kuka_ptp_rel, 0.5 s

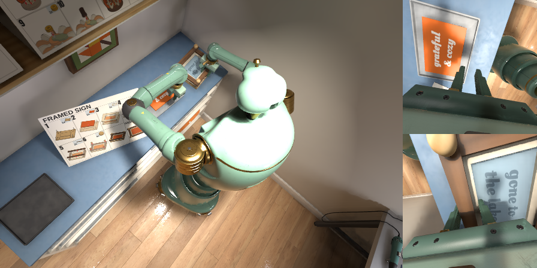R joints 53 35 -56 71 87 -101 -54, 535 -294 802, 1 0 -100, 92 39 1, 38. L joints 77 16 -90 92 104 -103 33, 442 24 888, 0 0 -100, -97 -24 0, 24. Torso joints 348. Base. Camera -36 485 1986, 18 -39 -90, -54 -80 24

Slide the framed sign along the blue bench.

R: PTP_REL {A1 -4.60, A2 4.22, A3 -2.04, A4 15.54, A5 -0.10, A6 -1.75, A7 17.06}
R: GRIP(28.4)
L: PTP_REL {A1 -0.01, A2 -0.04, A3 -0.01, A4 -0.05, A5 0.00, A6 0.00, A7 -0.01}
